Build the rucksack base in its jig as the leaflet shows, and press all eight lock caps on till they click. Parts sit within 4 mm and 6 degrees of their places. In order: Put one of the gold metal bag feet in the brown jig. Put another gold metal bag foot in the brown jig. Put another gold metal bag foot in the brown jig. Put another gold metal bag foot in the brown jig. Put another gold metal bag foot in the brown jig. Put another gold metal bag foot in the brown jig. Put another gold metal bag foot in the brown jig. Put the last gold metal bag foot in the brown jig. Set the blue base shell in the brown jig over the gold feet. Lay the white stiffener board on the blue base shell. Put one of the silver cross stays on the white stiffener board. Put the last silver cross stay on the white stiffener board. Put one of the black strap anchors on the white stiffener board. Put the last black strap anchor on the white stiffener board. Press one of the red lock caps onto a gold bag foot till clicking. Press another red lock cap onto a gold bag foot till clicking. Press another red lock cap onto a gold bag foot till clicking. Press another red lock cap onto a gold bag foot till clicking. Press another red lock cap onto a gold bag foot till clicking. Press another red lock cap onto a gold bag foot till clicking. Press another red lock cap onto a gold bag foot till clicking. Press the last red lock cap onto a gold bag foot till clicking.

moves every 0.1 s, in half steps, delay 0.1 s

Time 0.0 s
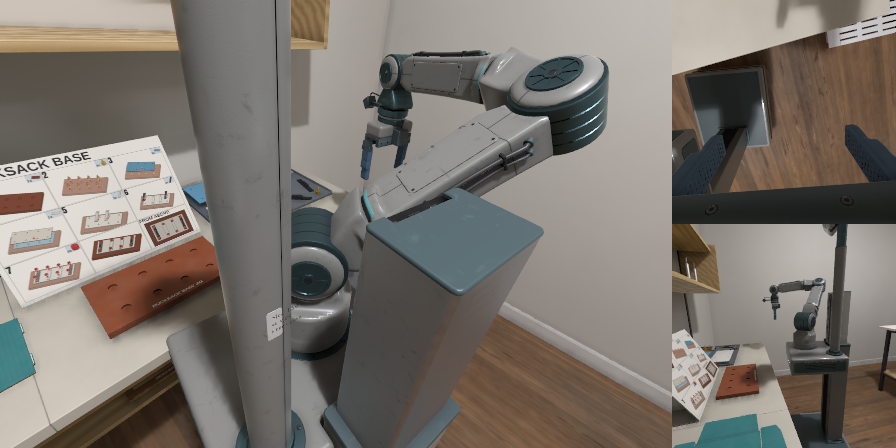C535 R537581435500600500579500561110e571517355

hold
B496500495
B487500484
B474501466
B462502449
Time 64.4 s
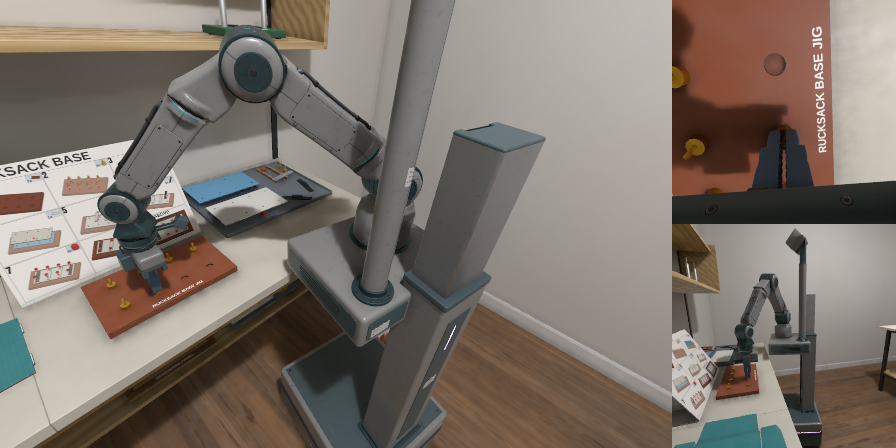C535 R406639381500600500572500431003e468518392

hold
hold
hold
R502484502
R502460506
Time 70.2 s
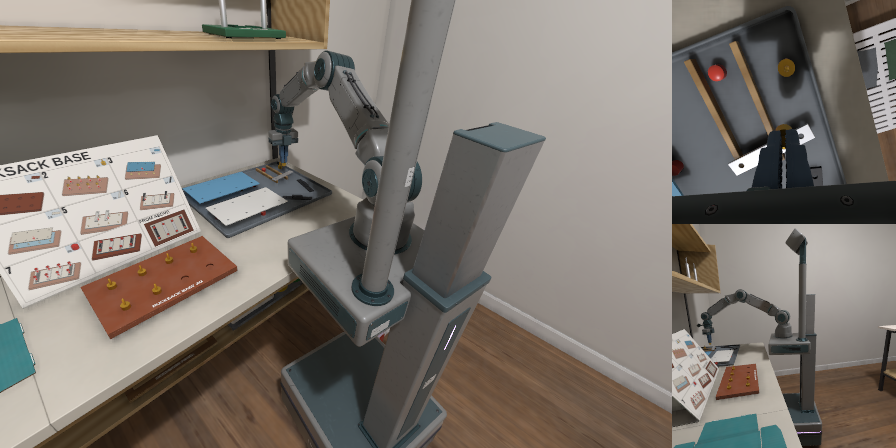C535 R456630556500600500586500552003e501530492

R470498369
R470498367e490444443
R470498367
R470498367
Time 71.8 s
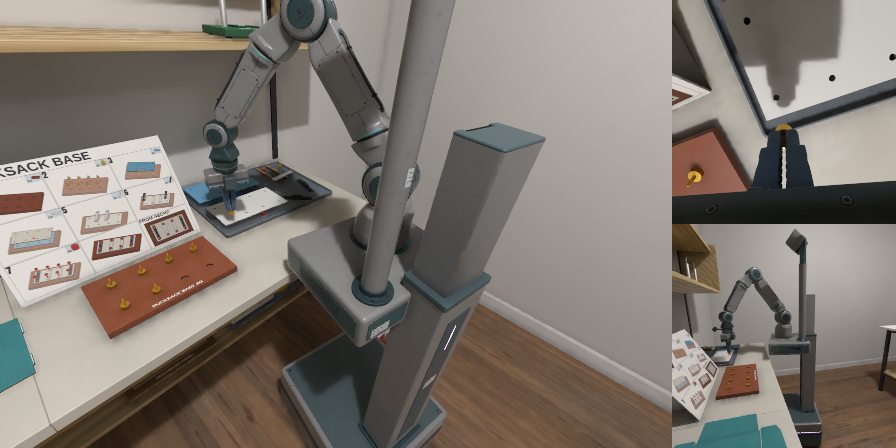C535 R430626449500600500586500552003e486500440

R472498369
R470498369
R470498369
R472500371
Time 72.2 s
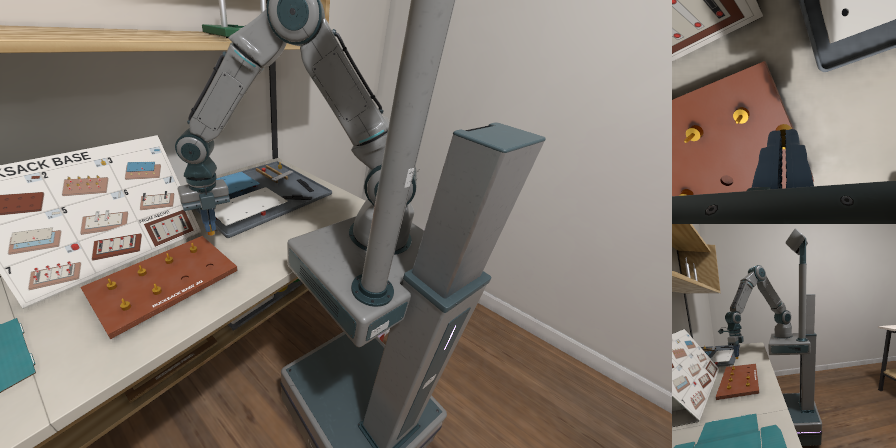C535 R424626422500600500586500552003e481501427

R475504384
R479512402e473520458
R485524437
R492534467
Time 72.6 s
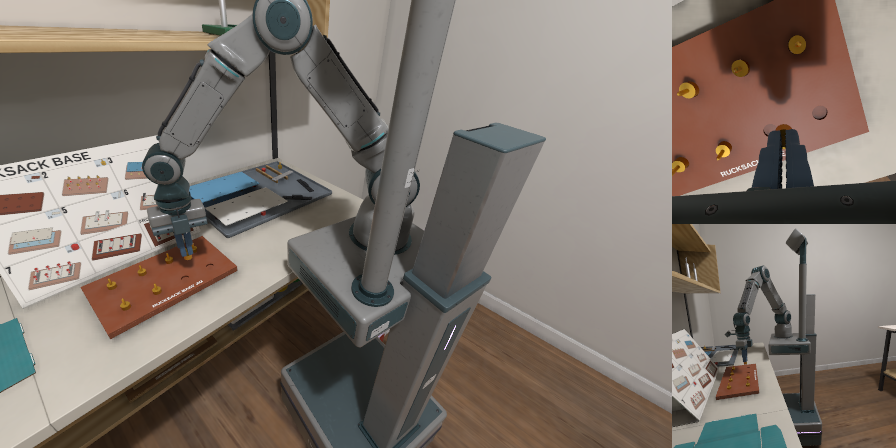C535 R418627398500600500586500552003e476504415

R497524490
R500508498
hold
hold
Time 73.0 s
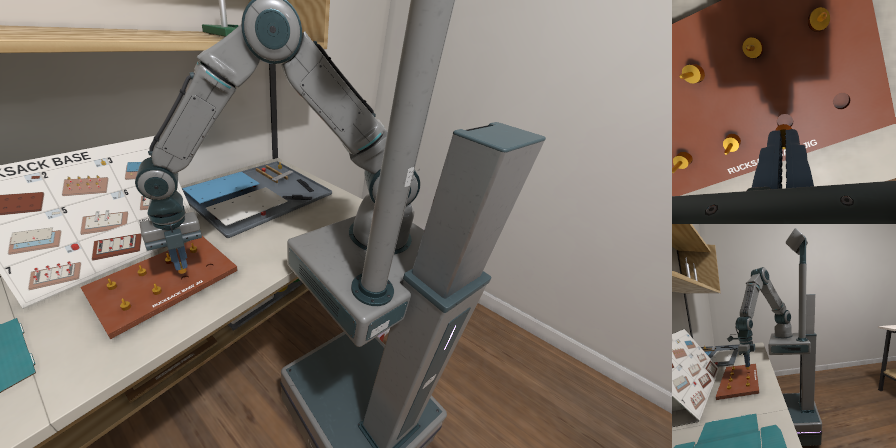C535 R417631393500600500586500552003e473507413

R500512502500502500500
R500524502
R500528502
R500524500
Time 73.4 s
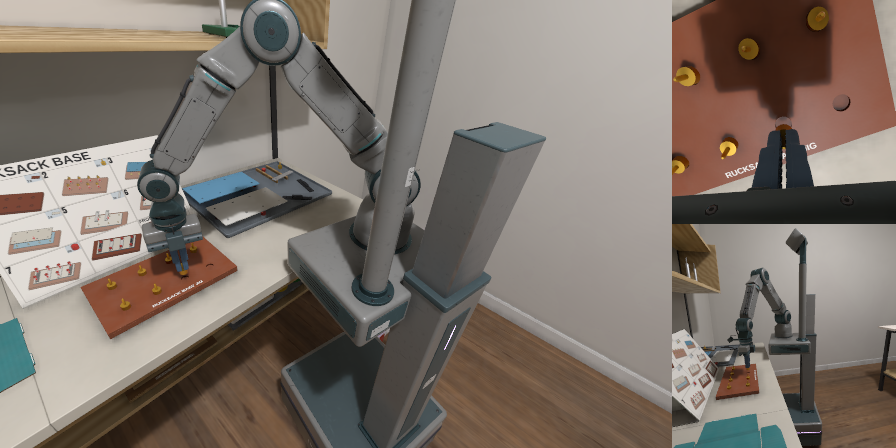C535 R417634394500600500586500551003e471508412

R500520500
R500516500
R500510500
hold
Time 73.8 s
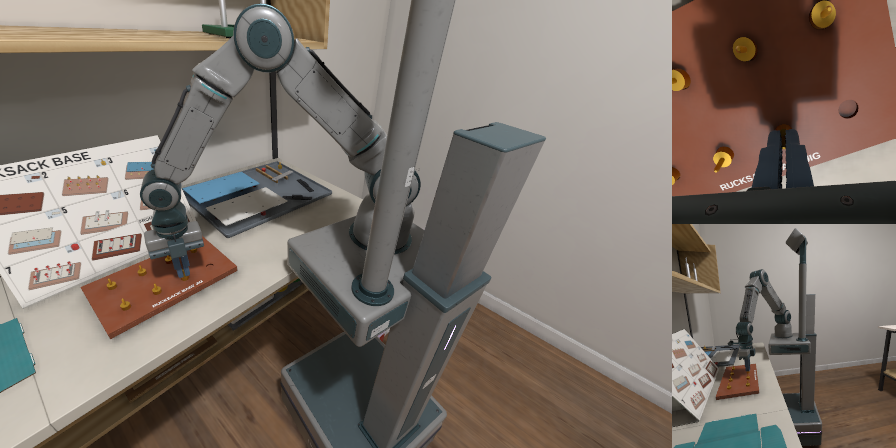C535 R417638394500600500586500551003e469511412

hold
R502502500500500498514
hold
R500500500500500500500
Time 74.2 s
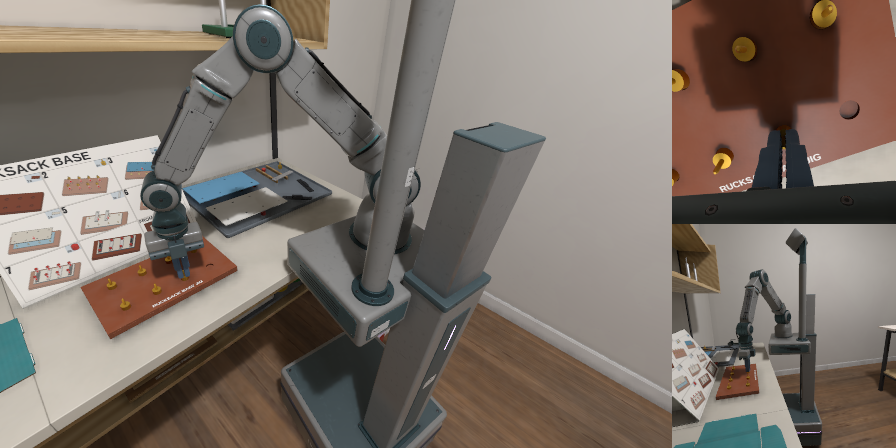C535 R417639394500600500586500551009e469511412

hold
R500486502
R502464506
R506452533
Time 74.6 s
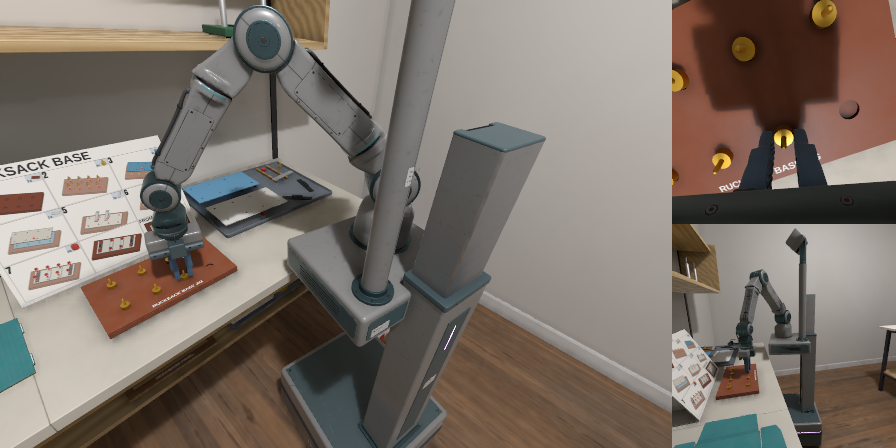C535 R417638394500600500586500551017e469511412

R514462579502500502500
R519480618504500502500
R522492632504500502500
R524498634504500502500
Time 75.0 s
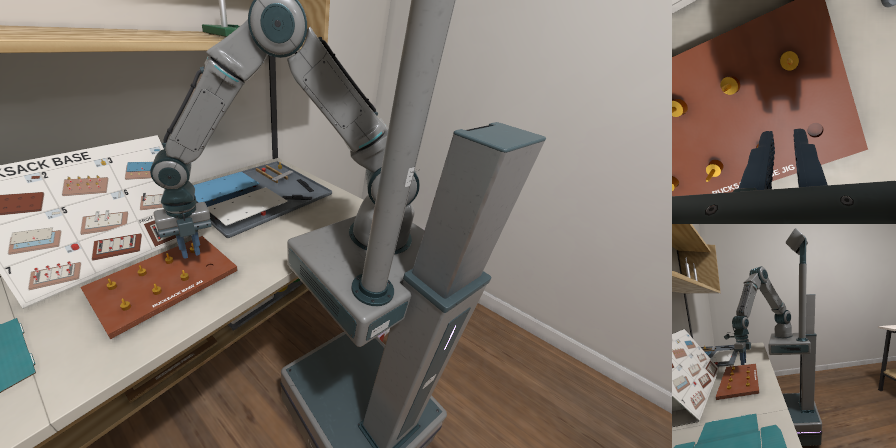C535 R420631408499600501586500551017e475505419

R524500634504500502500
R524500634504500502503
R522498634504500502500
R524498634506500500500
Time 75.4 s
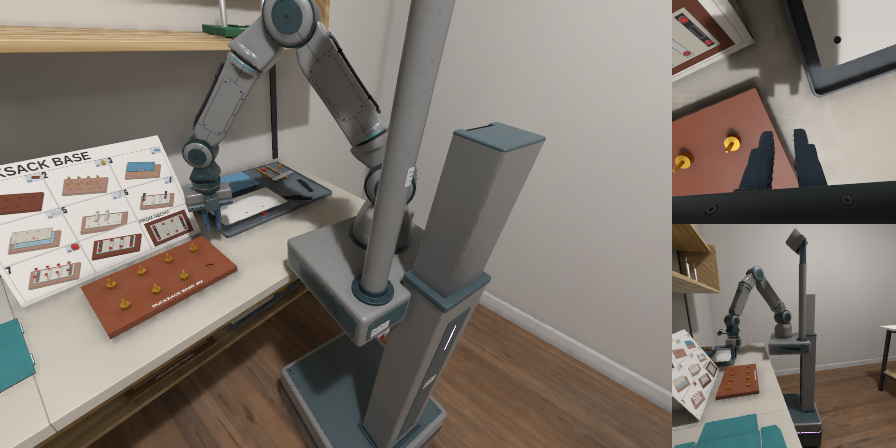C535 R425630435497600504586501551019e480502432

R522500634506500500500
R522500634504500502500
R522500634504500502500
R524498636504500502500
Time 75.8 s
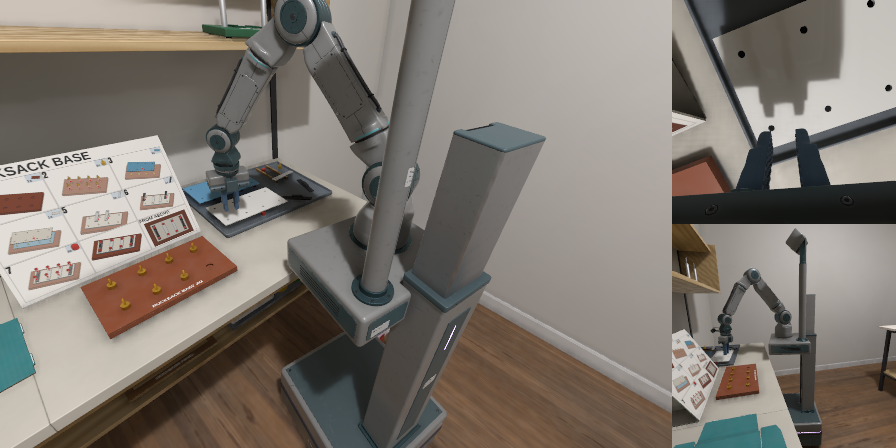C535 R430630463496600507586500551020e484503445

R524498634506500502500
R522500634
R522500634504500502500e527522568
R522498634504500502500e529526570
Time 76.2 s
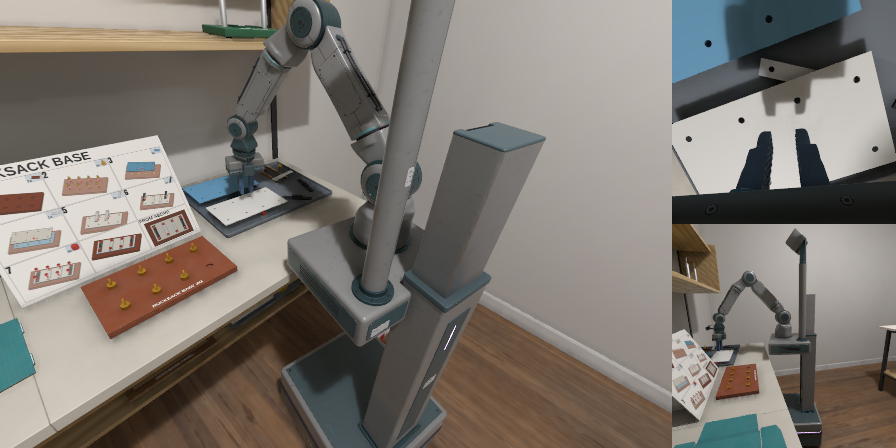C535 R435630491495599509586500551020e489505458

R524498634506500504500
R524498634506500504500
R524500634506500502500
R522500634504500502500
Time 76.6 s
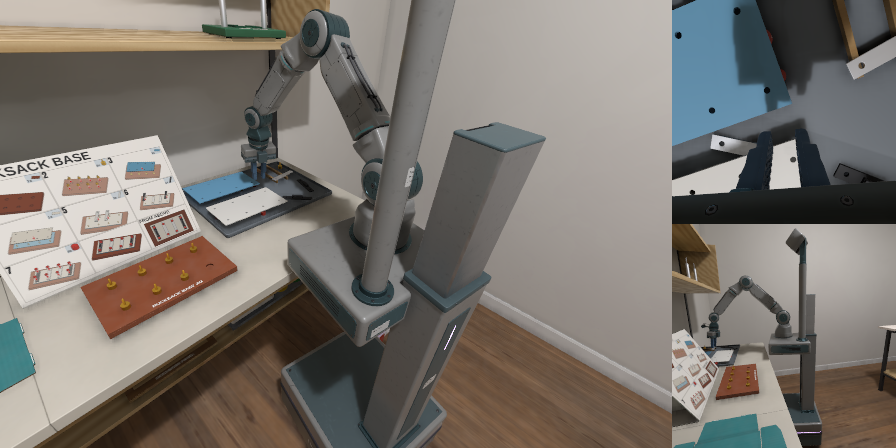C535 R440630519493599512586500551020e495511472

R522500632504500502500
R522498634504500502500
R524498634506500502500
R522500628506500502500
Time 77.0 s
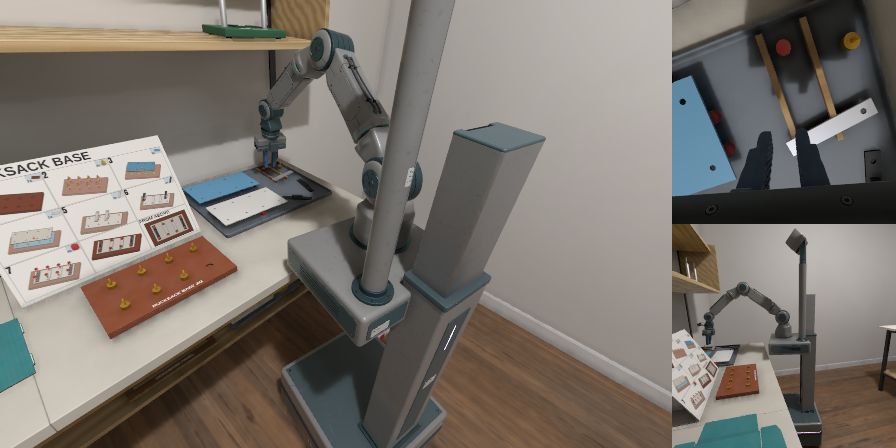C535 R445630546492599514586500551020e499521485

R521504618504500502500
R515514593504500502500
R510526559
R504524528
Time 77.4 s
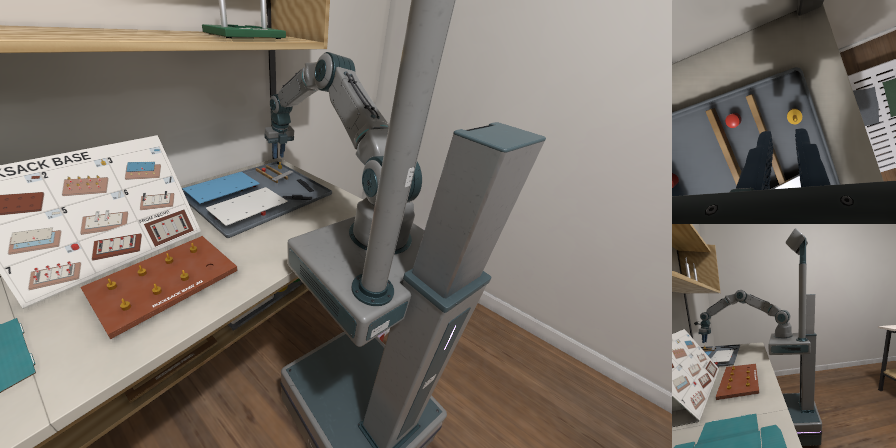C535 R450631570490598517586500552020e502536496

R501512510
hold
hold
hold
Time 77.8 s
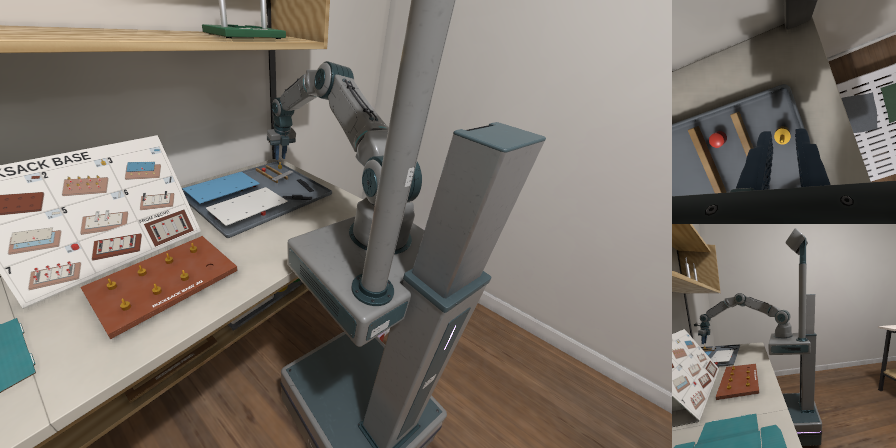C535 R450634574490598518586499552020e502540498

R498514496
R498528494500502502500
R498536494
R500528498
R500516500
